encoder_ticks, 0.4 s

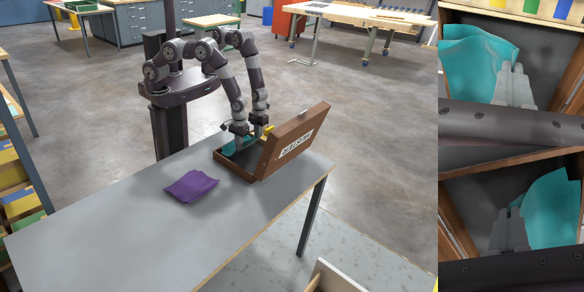R joints -20 47 22 81 -4 26 -66, 495 -35 112, 8 0 -100, -100 1 -8, 3. L joints -10 40 32 80 -2 24 -79, 490 115 111, 6 0 -100, 100 -1 6, 3. Torso joints 796. Base. Camera 1239 -900 893, -59 58 -57, 69 72 1
1816,2584,2295,2968,2006,2347,1298,3,1933,2498,2416,2961,2030,2323,1145,3,796,0,0,2048

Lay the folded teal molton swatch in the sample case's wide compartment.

1839,2766,2246,2784,1988,2360,1290,0,1941,2688,2361,2780,2010,2333,1159,0,796,0,0,2048
